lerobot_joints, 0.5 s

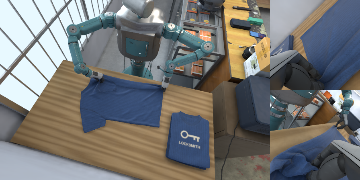R joints 102 50 -114 85 136 -61 -91, 490 -233 18, -1 3 -100, -26 97 3, 1, tips 15 35 125, 21 51 126, 4 52 126. L joints 97 77 -112 137 32 -64 82, 427 297 20, -2 0 -100, -100 -8 2, 3, tips 15 -33 125, 21 -50 126, 4 -51 126. Torso joints 228. Base. Camera 1067 173 1045, -48 -8 -87, -24 97 4
{"right_j1.pos": 102.1, "right_j2.pos": 50.2, "right_j3.pos": -113.7, "right_j4.pos": 84.6, "right_j5.pos": 135.8, "right_j6.pos": -60.6, "right_j7.pos": -91.0, "right_grip.pos": 1, "right_thumb_x.pos": 15.1, "right_thumb_y.pos": 35.2, "right_thumb_z.pos": 125.2, "right_index_x.pos": 21.2, "right_index_y.pos": 50.6, "right_index_z.pos": 125.8, "right_middle_x.pos": 4.3, "right_middle_y.pos": 51.6, "right_middle_z.pos": 125.9, "left_j1.pos": 97.3, "left_j2.pos": 76.6, "left_j3.pos": -112.3, "left_j4.pos": 136.9, "left_j5.pos": 32.5, "left_j6.pos": -63.8, "left_j7.pos": 82.5, "left_grip.pos": 3, "left_thumb_x.pos": 15.3, "left_thumb_y.pos": -33.1, "left_thumb_z.pos": 125.2, "left_index_x.pos": 21.1, "left_index_y.pos": -50.0, "left_index_z.pos": 125.6, "left_middle_x.pos": 3.8, "left_middle_y.pos": -51.3, "left_middle_z.pos": 126.0, "t1.pos": 228.3, "forward.pos": 0.0, "left.pos": 0.0, "turn_left.pos": 0.0}

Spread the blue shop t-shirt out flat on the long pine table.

{"right_j1.pos": 102.9, "right_j2.pos": 51.0, "right_j3.pos": -113.0, "right_j4.pos": 85.1, "right_j5.pos": 136.0, "right_j6.pos": -61.9, "right_j7.pos": -90.4, "right_grip.pos": 0, "right_thumb_x.pos": 21.1, "right_thumb_y.pos": 77.2, "right_thumb_z.pos": 102.2, "right_index_x.pos": 18.5, "right_index_y.pos": 24.5, "right_index_z.pos": 111.0, "right_middle_x.pos": 5.3, "right_middle_y.pos": 36.6, "right_middle_z.pos": 116.9, "left_j1.pos": 98.6, "left_j2.pos": 77.2, "left_j3.pos": -111.3, "left_j4.pos": 137.8, "left_j5.pos": 35.5, "left_j6.pos": -65.1, "left_j7.pos": 80.8, "left_grip.pos": 0, "left_thumb_x.pos": 20.3, "left_thumb_y.pos": -76.1, "left_thumb_z.pos": 103.2, "left_index_x.pos": 17.1, "left_index_y.pos": -21.9, "left_index_z.pos": 109.5, "left_middle_x.pos": 4.9, "left_middle_y.pos": -37.3, "left_middle_z.pos": 118.0, "t1.pos": 228.2, "forward.pos": 0.1, "left.pos": 0.0, "turn_left.pos": 0.0}
